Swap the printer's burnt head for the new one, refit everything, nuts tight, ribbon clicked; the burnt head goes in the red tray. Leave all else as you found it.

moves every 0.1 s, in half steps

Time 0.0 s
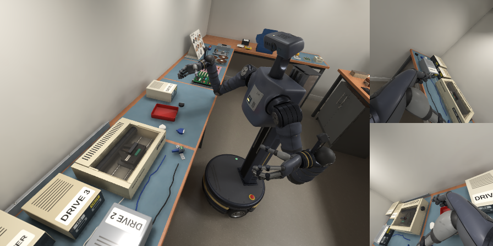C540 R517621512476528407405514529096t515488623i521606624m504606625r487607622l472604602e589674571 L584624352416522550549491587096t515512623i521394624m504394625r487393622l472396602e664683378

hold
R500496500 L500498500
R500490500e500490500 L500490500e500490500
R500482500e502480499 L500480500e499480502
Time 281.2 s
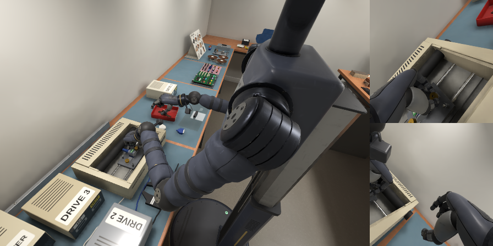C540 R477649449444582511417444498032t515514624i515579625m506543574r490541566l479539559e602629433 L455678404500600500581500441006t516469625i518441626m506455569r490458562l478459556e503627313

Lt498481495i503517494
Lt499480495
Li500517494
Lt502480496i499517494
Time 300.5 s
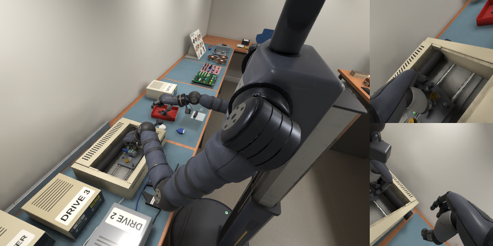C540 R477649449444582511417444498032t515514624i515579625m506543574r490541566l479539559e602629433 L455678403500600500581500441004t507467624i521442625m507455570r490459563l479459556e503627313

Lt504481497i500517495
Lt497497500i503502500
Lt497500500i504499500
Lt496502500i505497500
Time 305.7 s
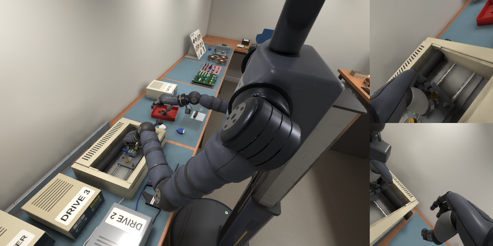C540 R477649449444582511417444498032t515515624i515579625m506543574r490541566l479539559e602629433 L454678403500600500581500441007t515470624i516440625m507455570r490459563l479459556e503627313

Lt498484496i503516495
Lt498483495
Lt498482495i504516494
Lt499481495i504516494
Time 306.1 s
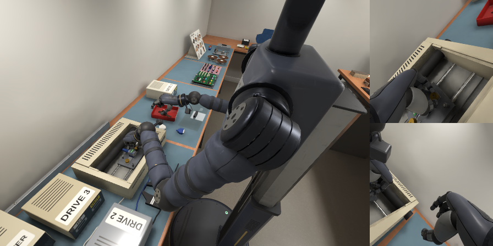C540 R477649449444582511417444498032t515515624i515579625m506543574r490541566l479539559e602629433 L454678403500600500581500441006t511470624i518441625m507455570r490459563l479459556e503627313

Lt499480496i503517494
Lt501480496i501517494
Lt502480496i499517494
Lt504481496
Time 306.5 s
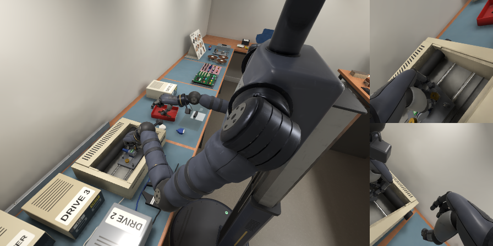C540 R477649449444582511417444498032t515514624i515579625m506543574r490541566l479539559e602629433 L454678403500600500581500441002t505466625i524444626m507455570r490459563l479459556e503627313

Lt495498500i504501500
Lt494501500i506498500
Lt495502500i504497500
Lt502505500i499494500
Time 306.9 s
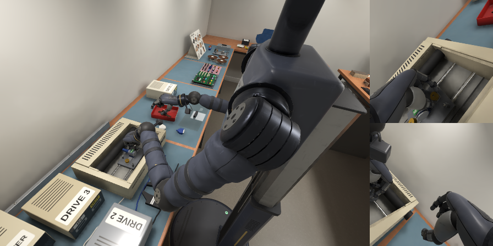C540 R477649449444582511417444498032t515514624i515579625m506543574r490541566l479539559e602629433 L454679403500600500581500441003t500467625i529442625m507455570r490459563l479459556e503627313

Lt509507500i491493500
Lt514507500i487493500
Lt512504499i489497500
Lt508496499i495504499
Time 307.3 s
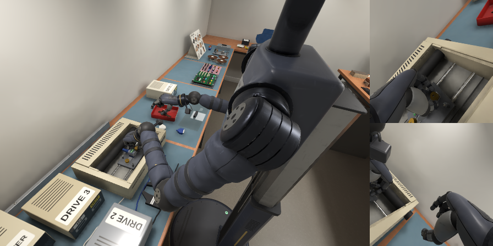C540 R477649449444582511417444498032t515515624i515579625m506543574r490541566l479539559e602629433 L454679403500600500581500441013t514473625i516435626m507455570r490459563l479459556e503627313

Lt503487497i500513497
Lt501482496i502518495
Lt497484495i502516495
Lt497484496
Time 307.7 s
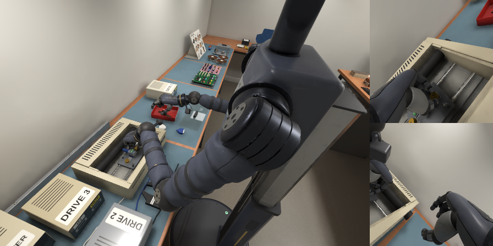C540 R477649449444582511417444498032t515515624i515579625m506543574r490541566l479539559e602629433 L454678403500600500581500441007t514469624i516440625m507455570r490459563l479459556e503627313

Li503516494
Lt498483495i504516494
Lt498482495
Lt499481495i504517494
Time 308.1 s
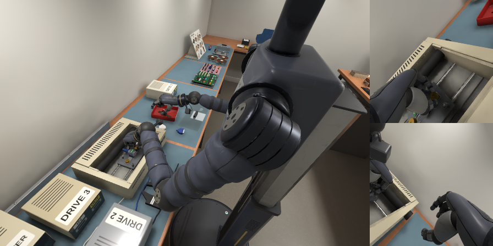C540 R477649449444582511417444498032t515515624i515579625m506543574r490541566l479539559e602629433 L454678403500600500581500441006t512469625i519441625m507455570r490459563l479459556e503627313

Lt499480496
Li501517494
Lt500480496i498517494
Lt492496499i503503500
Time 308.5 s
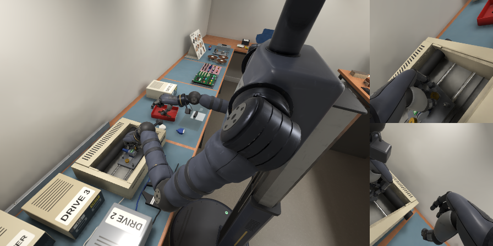C540 R477649448444582511417444498032t515514624i515579625m506543574r490541566l479539559e602629433 L454678403500600500581500441004t509468626i525443625m507455570r490459563l479459556e503627313

Lt490498499i505500500
Lt491499499i506499500
Lt498502499i501496499
Lt506506500i494493500
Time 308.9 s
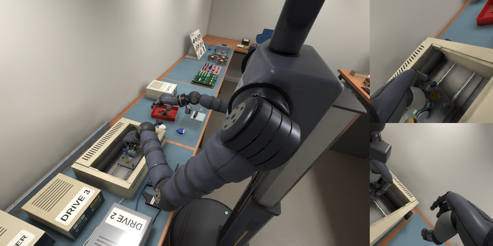C540 R477649449444582511417444498032t515515624i515579625m506543574r490541566l479539559e602629433 L454679403500600500581500441004t500467625i529441625m507455570r490459563l479459556e503627313

Lt513508500i488493500
Lt514506500i487495501
Lt510500499i492501499
Lt505490498i498510498
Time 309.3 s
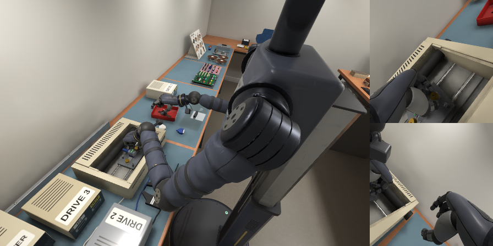C540 R477649449444582511417444498032t515514624i515579625m506543574r490541566l479539559e602629433 L454679403500600500581500441012t515473625i515436625m507455570r490459563l479459556e503627313

Lt502483496i502517495
Lt498482496i503518495
hold
Lt498483495
Lt498482495i503516494
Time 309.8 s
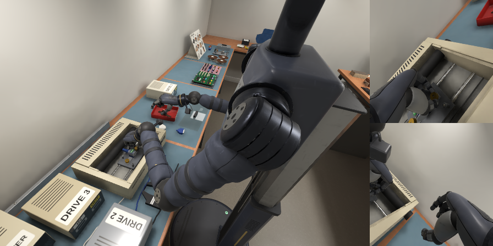C540 R477649449444582511417444498032t515515624i515579625m506543574r490541566l479539559e602629433 L454678403500600500581500441007t513470625i517440625m507455570r490459563l479459556e503627313

Lt498481495i503517494
Lt498480495i503517494
Lt499480496
Lt499479496i502517494
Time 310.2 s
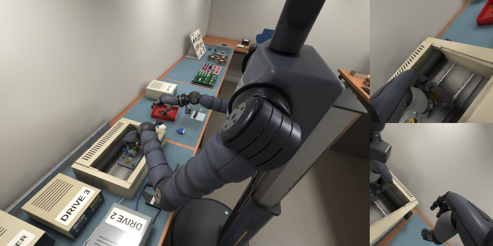C540 R477649449444582511417444498032t515514624i515579625m506543574r490541566l479539559e602629433 L454678403500600500581500441005t510469625i520441626m507455570r490459563l479459556e503627313

Li501517494
Lt504484497i500513496
Lt500489498i499509497
Lt493496499i502502499
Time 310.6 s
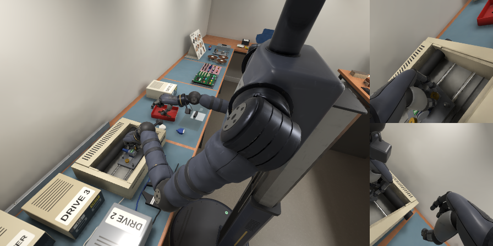C540 R477649448444582511417444498032t515515624i515579625m506543574r490541566l479539559e602629433 L454678403500600500581500441004t509468626i525443626m507455570r490459563l479459556e503627313

Lt490499498i505499499
Lt493501499i502496500
Lt502505499i497493500
Lt510507500i491492501
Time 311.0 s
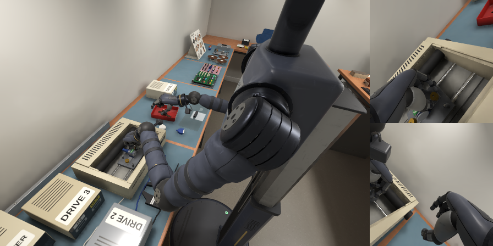C540 R477649449444582511417444498032t515514624i515579625m506543574r490541566l479539559e602629433 L454679403500600500581500441007t502469625i527439625m507455570r490459563l479459556e503627313

Lt513506500i488494500
Lt499499500i501501500
Lt503500500i498499500m500501503r500500502l500501501
Lt505500499i496498500m499501505l500500502
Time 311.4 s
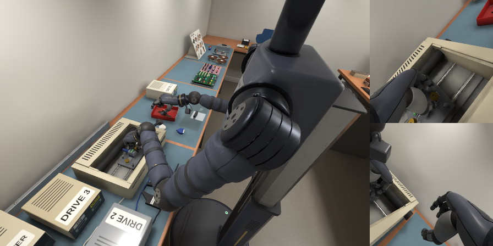C540 R477649449444582511417444498032t515515624i515579625m506543574r490541566l479539559e602629433 L454678403500600500581500441011t507472625i523437626m507456570r490459563l479460557e503627313

Lr500500502l500500502
Lt504496500i495500500r500500502l500501502
Lt501494500i499505500
Lt501497500
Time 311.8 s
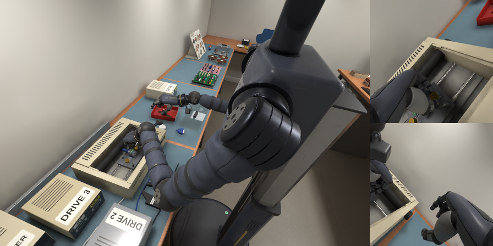C540 R477649449444582511417444498032t515514624i515579625m506543574r490541566l479539559e602629433 L454678403500600500581500441010t514471625i515436626m506456574r490459566l479461559e503627313

Lt501500500i501507500
Lt500497499i500503499
Lt501491498i501507498m500500499r500500499
Lt501484496i501510496m500500497r500500497l501500498
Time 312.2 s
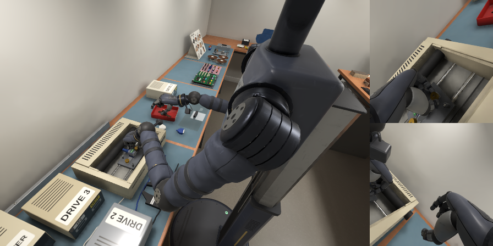C540 R477649449444582511417444498032t515515624i515579625m506543574r490541566l479539559e602629433 L454679403500600500581500441008t515471625i516439626m506456574r490459565l479461559e503627313

Lt502481494i502514495
Lt501482495m500500497r500500497l501500497
Lm500500497r500500497
Lt501485496i502513496m500500497l501500497
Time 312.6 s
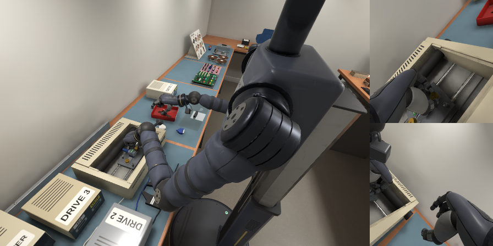C540 R477649449444582511417444498032t515515624i515579625m506543574r490541566l479539559e602629433 L454679403500600500581500441007t515470625i515439625m506456570r490460562l479461556e503627313

Lt501489497i502508497m500500497r500500497
Lt501492498i501506498m500500497l500500498
Lm500500497r499499497l500499498
Lm500500497
Ll500499499
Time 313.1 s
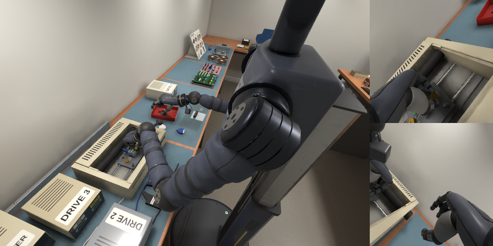C540 R477649449444582511417444498032t515514624i515579625m506543574r490541566l479539559e602629433 L454679403500600500581500441008t515470625i516439625m506456566r490459558l479460553e503627313

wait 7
Lt501488497i502511497m500500501r500500501l500500501
Lt500502500i500498500m500500502r500500502
Lt500505500i500495500m500500503r500501503l500501502
Li499495500m500500503l501501502
Lt501503500m500500503r500500502l501500502
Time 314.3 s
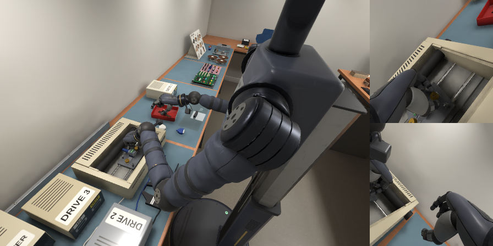C540 R477649449444582511417444498032t515515624i515579625m506543574r490541566l479539559e602629433 L454678403500600500581500441012t515473625i516436625m506456568r490460560l478460554e503627313

Lr500500502l501500502
Lm500500502
Lt501495499i500505499
Lt501487498i501513498r500500501l500500501
Lt501481496i502518495m500500501
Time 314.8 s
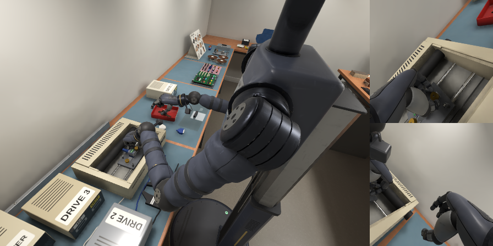C540 R477649449444582511417444498032t515514624i515579625m506543574r490541566l479539559e602629433 L454678403500600500581500441012t516473624i515436625m506456571r490460563l479461557e503627313

Lt497483496i503517495r500500501
hold
Lt497484496m500500501r500500501
Lt497483495i503516494l501500501
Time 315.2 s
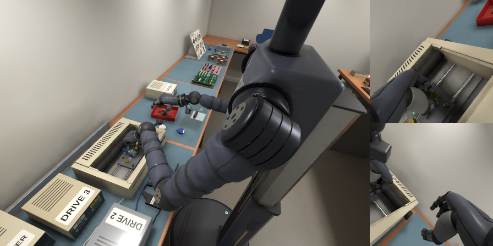C540 R477649449444582511417444498032t515514624i515579625m506543574r490541566l479539559e602629433 L455678404500600500581500441007t515470625i517441625m506456572r490460564l479460557e503627313

Lt497482495i503516494
Lt497481495i504516494
Lt497480496
Li501516495
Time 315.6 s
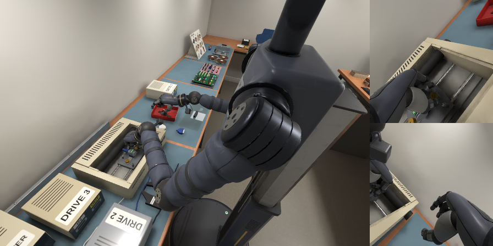C540 R477649449444582511417444498032t515514624i515579625m506543574r490541566l479539559e602629433 L455678404500600500581500441004t514469625i523443625m506456572r490460564l479461558e503627313

Lt498480496i499516495
Lt490497499i504499501
Lt489499499i506494501
Lt488500499i506492502
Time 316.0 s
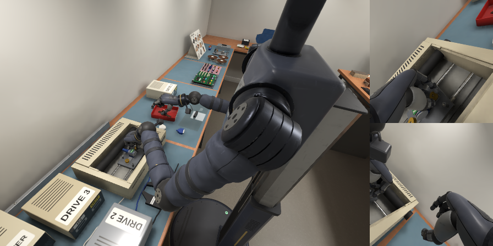C540 R477649449444582511418444498032t515515624i515579625m506543574r490541566l479539559e602629433 L455678403500600500581500441001t505467626i527447624m506456572r490460564l479461558e503627313

Lt496502499i503493501
Lt505506499i496493500
Lt512507500i489492500
Lt514507500i486494500
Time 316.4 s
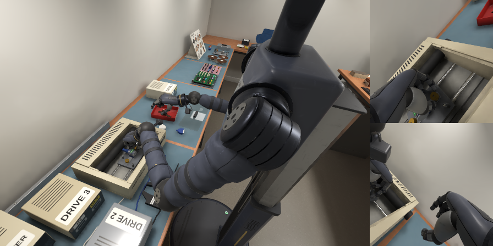C540 R477649449444582510417444498032t515514624i515579625m506543574r490541566l479539559e602629433 L454678403500600500581500441012t508472625i522436625m506456572r490460564l479461558e503627313

Lt510501500i490499500
R500500500 Lt505492498i496508498
R500500500 Lt502484496i501516496
Lt502482495i503518495
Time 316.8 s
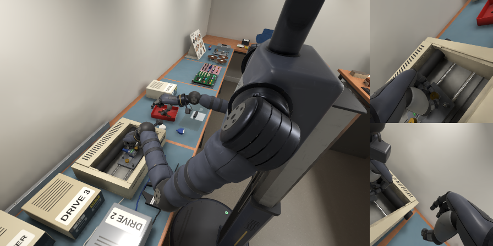C540 R477649449444582511417444498032t515515624i515579625m506543574r490541566l479539559e602629433 L454679403500600500581500441008t516470624i516439625m506456572r490460564l479461558e503627313

Lt498484496
Lt497484496i503516495
Lt497483496
Lt498482495i503516494
Lt498481495i503516494
Lt498480495i503516494
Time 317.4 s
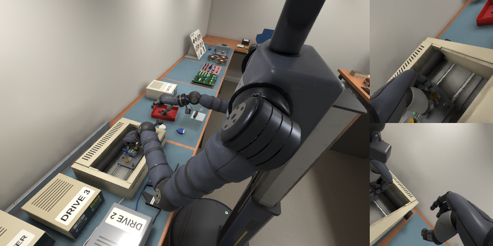C540 R477649449444582511417444498032t515515624i515579625m506543574r490541566l479539559e602629433 L455678403500600500581500441006t513470625i519441625m506456572r490460564l479461558e503627313

Lt499480496i502516494
Lt499479496i500516494
Li498516494
Lt490497499i504497501
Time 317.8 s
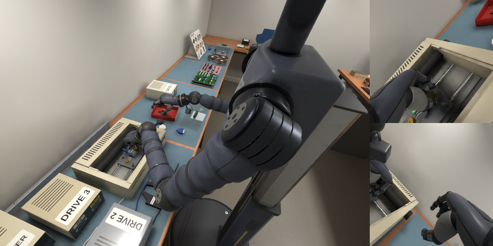C540 R477649449444582511418443498032t515514624i515579625m506543574r490541566l479539559e602629433 L456678404500600500581500441000t511467626i524449623m506456572r490460564l479461558e503627313

Lt488500499i507493502
Lt490501499i506492502
Lt500504499i499492501
Lt509507499i491492500
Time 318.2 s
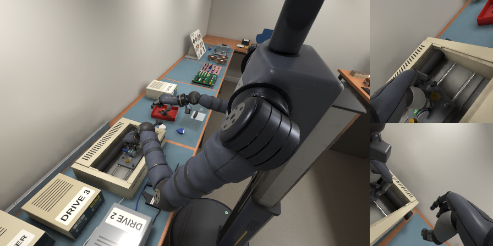C540 R477649449444582511417444498032t515515624i515579625m506543574r490541566l479539559e602629433 L454679403500600500581500441004t500468625i530442625m506456572r490460564l479461558e503627313

Lt514507500i486493500
Lt513504500i489497500
Lt508496499i494504499
Lt503487497i499513497
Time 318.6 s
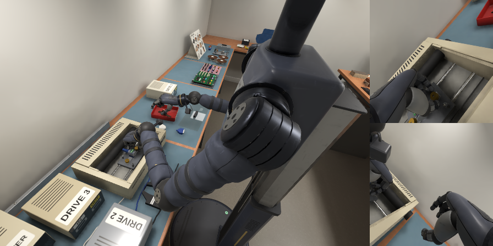C540 R477649449444582511417444498032t515515624i515579625m506543574r490541566l479539559e602629433 L454678403500600500581500441012t516473625i516436625m506456572r490460564l479461558e503627313

Lt501482496i502518496
Lt497483496i503516496
Li503516495
Lt497483495
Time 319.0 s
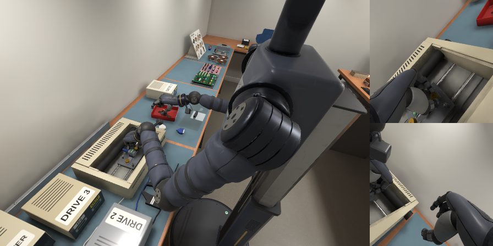C540 R477649449444582511417444498032t515515624i515579625m506543574r490541566l479539559e602629433 L454678403500600500581500441007t515470625i517440625m506456572r490460564l479461558e503627313

Lt497483495i503516494
Lt497482495
Lt497481496i503516494
Lt497480496i502516494
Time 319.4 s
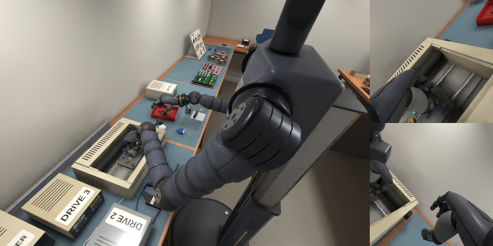C540 R477649449444582511417444498032t515514624i515579625m506543574r490541566l479539559e602629433 L455678404500600500581500441005t514469626i521442625m506456572r490460564l479461558e503627313

hold
Lt498480496i500516495
Lt500486497i499510497
Lt495493499i502501500
